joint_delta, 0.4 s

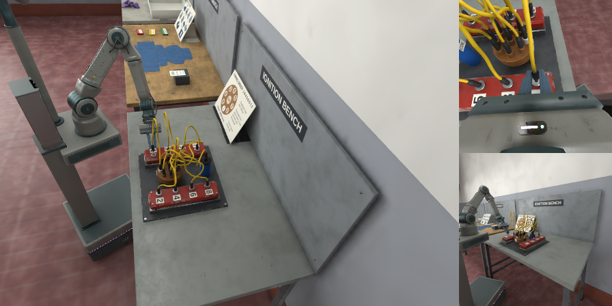R joints -3 35 -35 141 -78 31 -17, 264 -306 139, -32 -69 -65, -91 42 1, 14. Torso joints 563. Base. Camera -189 -1344 1210, 50 50 -71, 76 -64 9

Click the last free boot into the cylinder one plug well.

R504543501493468476551486 B500500500
